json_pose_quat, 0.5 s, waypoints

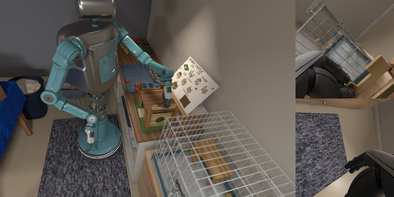R 156 -361 732, -53 -18 -83, 74 -57 -35, 96, tips 15 -12 123, 21 106 124, 4 106 125. L 587 -25 1051, 3 -8 -100, -60 79 -8, 1, tips 16 -39 124, 22 -54 125, 4 -55 125. Base. Camera 678 -838 1774, -20 73 -65, 91 38 15
{"right": {"position": [0.156, -0.361, 0.732], "rotation": [0.051, -0.838, -0.459, 0.289], "gripper": 0.096, "thumb": [0.015, -0.012, 0.123], "index": [0.021, 0.106, 0.124], "middle": [0.004, 0.106, 0.125]}, "left": {"position": [0.587, -0.025, 1.051], "rotation": [0.000, 0.319, -0.947, 0.042], "gripper": 0.001, "thumb": [0.016, -0.039, 0.124], "index": [0.022, -0.054, 0.125], "middle": [0.004, -0.055, 0.125]}, "base": [0.000, 0.000, 0.000]}

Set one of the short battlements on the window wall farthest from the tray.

{"left": {"position": [0.585, -0.026, 1.043], "rotation": [-0.012, 0.318, -0.947, 0.038], "gripper": 0.000, "thumb": [0.018, -0.057, 0.117], "index": [0.021, -0.044, 0.121], "middle": [0.004, -0.049, 0.122]}}
